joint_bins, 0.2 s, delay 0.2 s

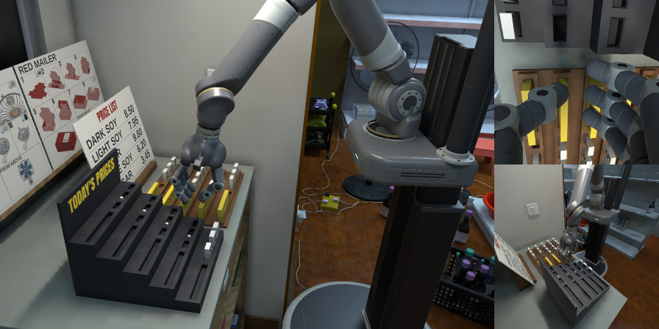R joints -15 32 4 110 -22 34 28, 599 148 962, 18 -3 -98, 97 -14 19, 16, tips 0 -21 176, 30 19 178, 0 19 178, -30 19 178. Torso joints 822. Base. Camera 478 1088 1541, -1 -89 -46, -100 -1 4

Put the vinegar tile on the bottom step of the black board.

145 135 134 122 125 127 119 28 128 128 128 128 128 128 128 128 128 128 128 128 129 128 128 128
